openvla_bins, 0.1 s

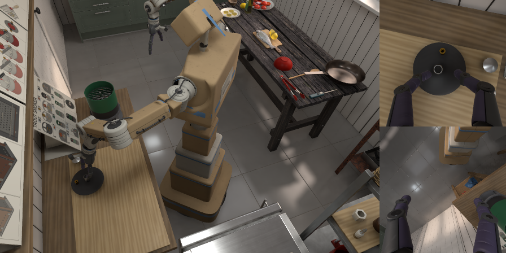R -198 -479 1582, -1 64 77, -39 71 -59, 126, tips 0 -74 146, 0 74 147. L -514 220 1319, -32 75 57, -57 -64 52, 46, tips 0 31 146, 0 -31 146. Base. Camera 2148, 2 -64 -77

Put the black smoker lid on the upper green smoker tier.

128 128 128 128 128 128 255 128 128 128 128 128 128 128 131 128 127 127 126 94 128 128 128 128 128 128 128 128 128
